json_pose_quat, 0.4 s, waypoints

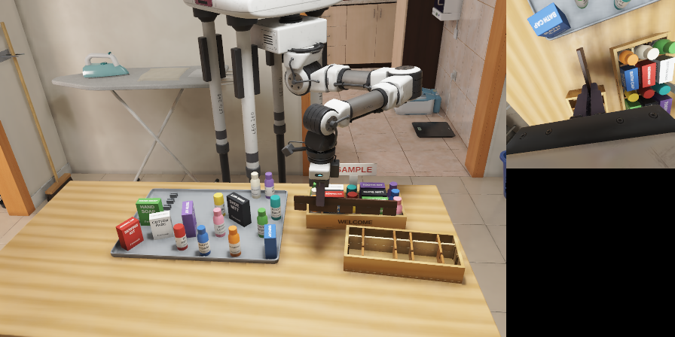R 656 -274 145, 0 0 -100, -72 69 0, 4. Base. Camera 1364 -864 759, -76 43 -49, 53 85 -7
{"arm": {"position": [0.656, -0.274, 0.145], "rotation": [0.000, -0.391, 0.920, -0.002], "gripper": 0.004}, "base": [0.000, 0.000, 0.000]}

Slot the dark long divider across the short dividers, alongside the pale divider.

{"arm": {"position": [0.783, -0.216, 0.121], "rotation": [0.003, -0.383, 0.924, -0.001], "gripper": 0.000}}
